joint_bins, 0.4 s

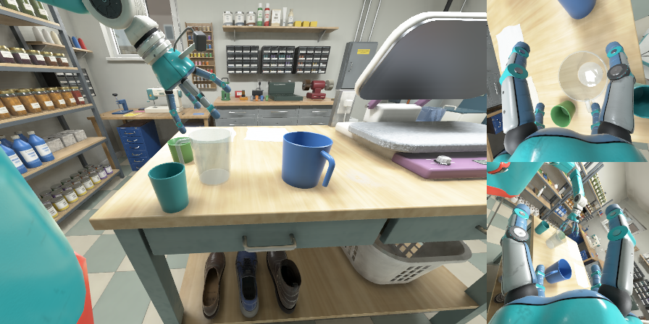R joints 46 30 -17 99 125 -76 35, 395 -54 1239, -35 93 -7, 93 36 10, 126, tips 0 -73 123, 72 0 123, 0 72 123, -72 0 123. L joints -46 103 38 131 -97 42 -66, 382 401 1092, 55 -20 -81, -33 -94 1, 126, tips 0 73 123, 73 0 123, 0 -73 123, -73 0 123. Torso joints 536. Camera 144 61 1159, 66 59 -46, 67 -74 0

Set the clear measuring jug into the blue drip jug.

128 128 128 128 128 128 128 255 128 128 128 128 128 128 128 128 128 128 128 128 126 135 121 129 119 118 137 255 128 128 128 128 128 128 128 128 128 128 128 128 128
